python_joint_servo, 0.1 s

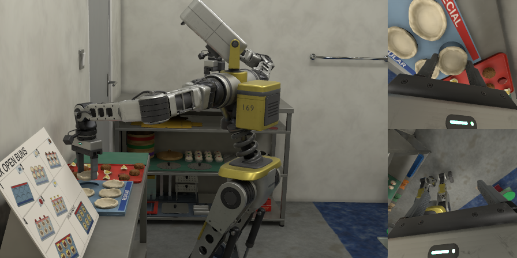R joints 114 74 -77 130 -60 113 -117, 275 -279 1135, 0 0 -100, -1 -100 0, 110. L joints 98 97 -108 104 87 -81 85, 318 503 916, 0 0 -100, 98 -22 0, 65. Torso joints 425. Camera -813 1714 1429, 50 -84 -21, -86 -52 3
right.servo_j([1.989, 1.299, -1.337, 2.265, -1.045, 1.964, -2.045])
right.gripper.move(0.110)
left.servo_j([1.719, 1.690, -1.882, 1.811, 1.517, -1.420, 1.481])
left.gripper.move(0.065)
torso.move(0.425)

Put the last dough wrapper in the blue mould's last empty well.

left.servo_j([1.703, 1.688, -1.895, 1.809, 1.513, -1.391, 1.483])
left.gripper.move(0.064)
